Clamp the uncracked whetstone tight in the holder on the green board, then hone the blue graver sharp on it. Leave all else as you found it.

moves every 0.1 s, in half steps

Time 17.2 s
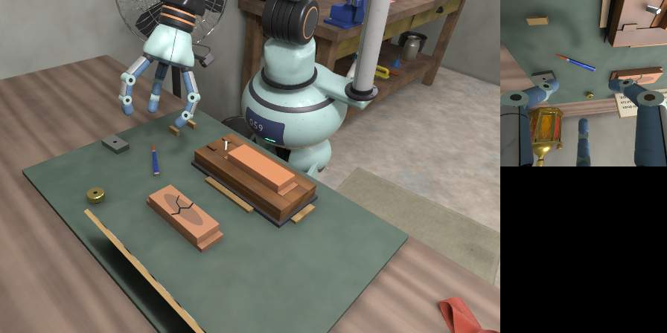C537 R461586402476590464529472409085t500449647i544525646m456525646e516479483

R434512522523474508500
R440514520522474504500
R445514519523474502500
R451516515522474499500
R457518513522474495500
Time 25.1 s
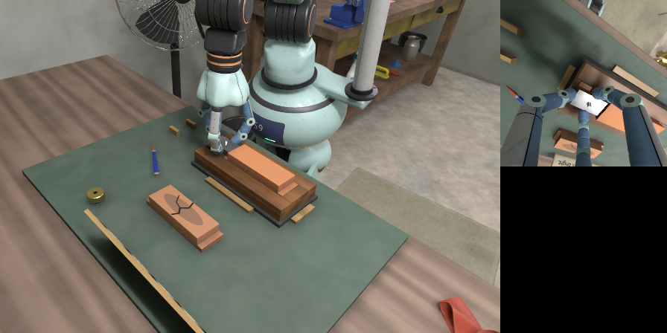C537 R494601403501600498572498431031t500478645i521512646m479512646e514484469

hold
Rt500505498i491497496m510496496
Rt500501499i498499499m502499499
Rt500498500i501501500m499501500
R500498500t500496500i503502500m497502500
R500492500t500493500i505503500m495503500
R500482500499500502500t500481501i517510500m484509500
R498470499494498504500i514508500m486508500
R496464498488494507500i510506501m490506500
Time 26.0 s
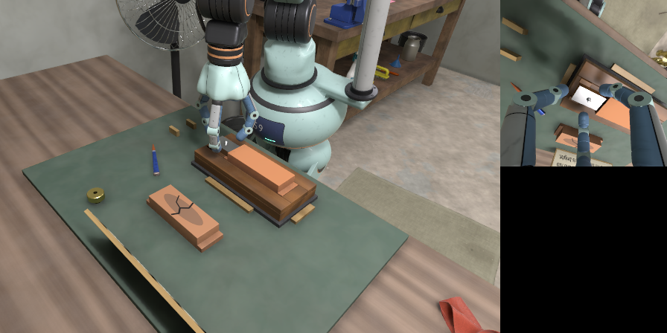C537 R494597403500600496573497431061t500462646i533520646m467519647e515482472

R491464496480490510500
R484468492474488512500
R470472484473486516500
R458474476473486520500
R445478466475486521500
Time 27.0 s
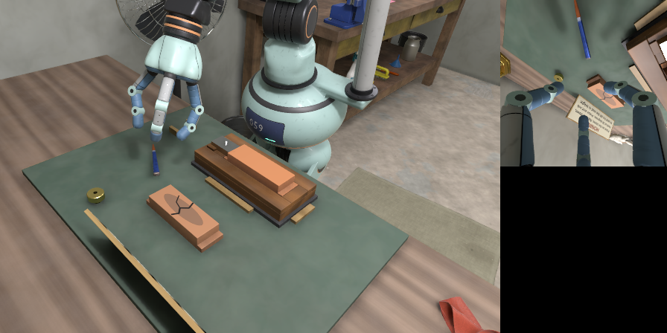C537 R466585384479590461590502456069t500458646i537522647m463521646e512482474

R415514445518484504500
R421520448523484498500
R435524454528484493500
R447528462529484489500
R461530471528486487500
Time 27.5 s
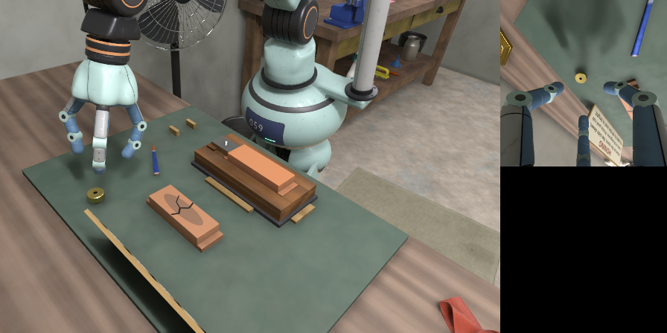C537 R446591372488597480596507472069t500458646i537522647m463521646e497499453

R471532478528488487500
R480534486524488487500
R488536492518492489500
R495528496511496494500
R499518497505498498500
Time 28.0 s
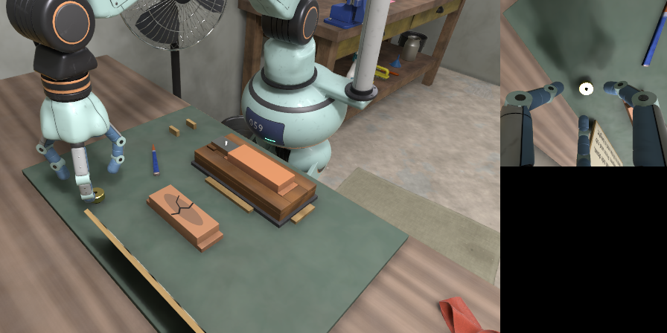C537 R442600369500600500598501481069t500458646i537522647m463521646e489518440

R500508500
hold
hold
hold
R502508501t500512500i490494499m510494500
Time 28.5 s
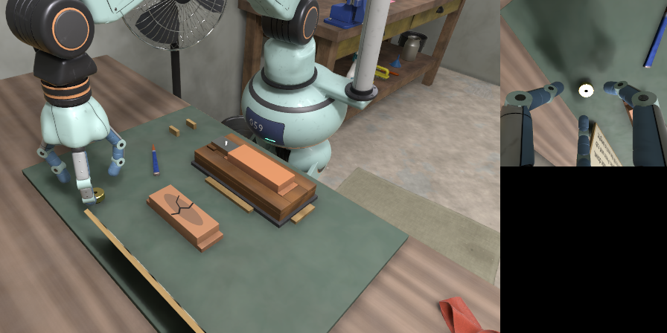C537 R442601369500600501598500481069t500458646i537522647m463521646e488518439

R503518504
R505528504t500512500i489493500m510494500
R505534504t500512500i490494500m510494500
R504528502t500512500i490494500m510494500
R500518500t500512500i489494500m510494500
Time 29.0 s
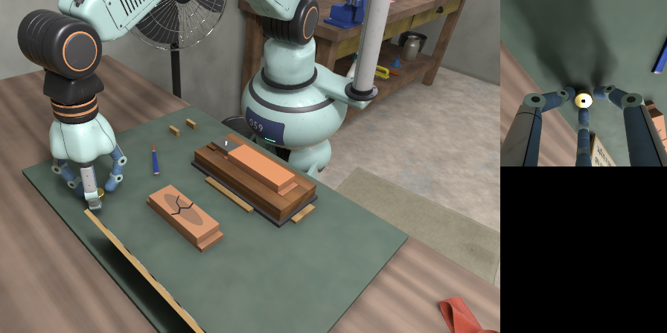C537 R443609370500600501598500481031t500478647i521512647m479512647e488519439

R500508500t500511500i489494500m511494500
Rt500501500i498499500m504498500
Rt500502498i497497497m504498497
Rt500505496i493495494m508496494
Rm507496495
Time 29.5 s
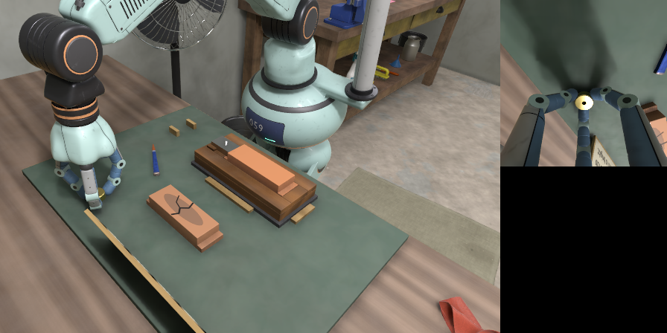C537 R443609370500600501598500481023t500481646i518510646m483510646e488519439

Ri493496496
hold
Ri493496497
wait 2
R500492500
R500482500498498499500t500506497i492496497m507496497
R501470503494498504500
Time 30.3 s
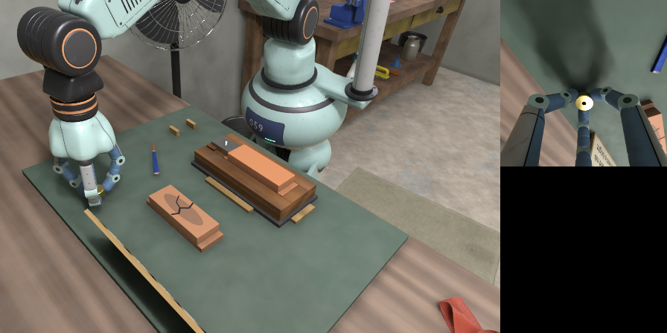C537 R443607370500600499598500482023t500482646i517510646m483510646e488518439

R505464504489496508500i492495496
R512460508483492512500
R518462513477490516500t500506497i491494496m508495496
R530466521474490519500
R541468526473490520500t500507497i492495496
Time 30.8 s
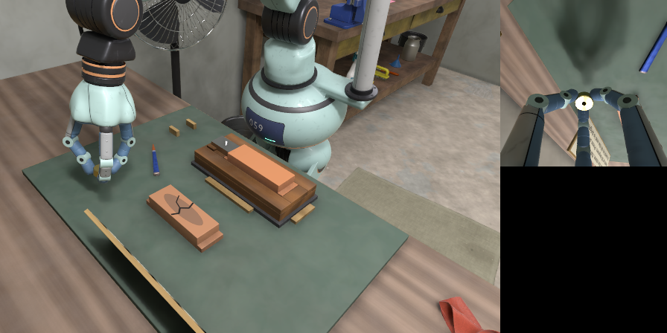C537 R446598372488598482599510488023t500482645i517510646m483510646e496501451

R555470534474488519500
R566474542477486516500
R575478548483486512500
R582482551489486510500
R586488553496486505500
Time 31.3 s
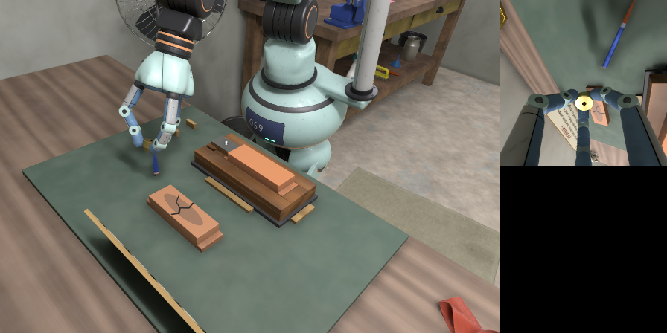C537 R467590384478589460597524498023t500482645i517510646m483510646e510484471

R586492551503486499500
R584496548511486494500
R580500546521484492500
R568504538527486489500
R556506531531486486500
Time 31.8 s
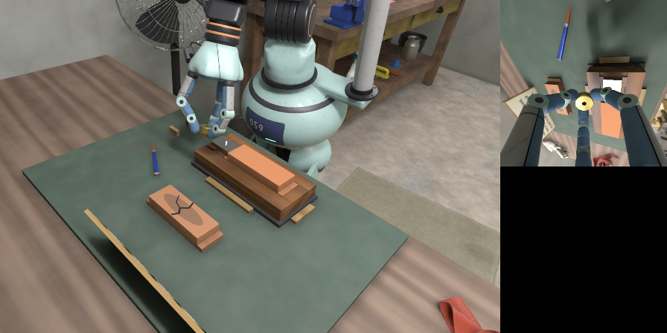C537 R489590397488595472598517515023t500482645i517510646m483510646e517479482

R543508522533488487500
R533510515533488487500
R522512510530490488500
R513512506527492490500
R506512501518494495500
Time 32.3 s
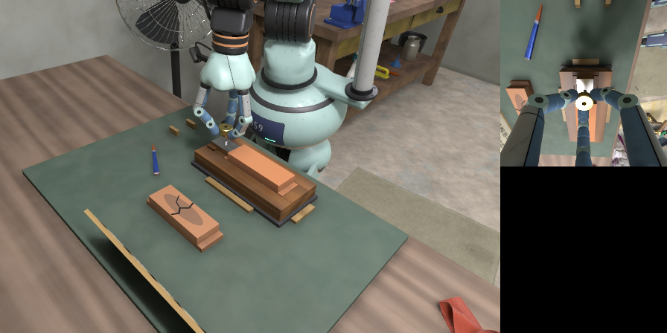C537 R496593401499600498596502526023t500482645i517510646m483510646e516482474

R503510499510498498500
R500506500
R500502500501500498500
R500500500
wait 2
R500500500
